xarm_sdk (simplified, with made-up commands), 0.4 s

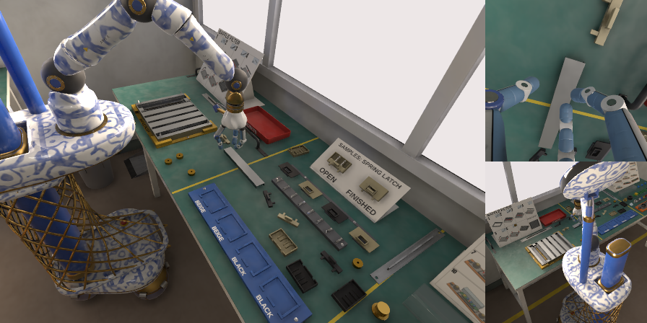R 513 -255 60, 1 0 -100, 98 -22 0, 36, tips 0 -48 147, 13 8 147, -13 7 147. Base. Camera 80 -937 677, 44 62 -66, 84 -53 6
arm.set_servo_cartesian([512.9, -254.5, 60.0, 179.8, -0.2, 77.5])
arm.set_gripper_position(213)
arm.move_thumb(0.0, -47.6, 147.0)
arm.move_index(13.0, 8.1, 146.6)
arm.move_middle(-12.7, 7.3, 146.6)
base.move(0.0, 0.0, 0.0)

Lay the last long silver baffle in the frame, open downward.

arm.set_servo_cartesian([527.4, -313.9, 39.9, 179.6, 0.5, 89.3])
arm.set_gripper_position(215)
arm.move_thumb(0.0, -47.3, 147.0)
arm.move_index(13.9, 8.9, 146.5)
arm.move_middle(-12.8, 7.3, 146.6)
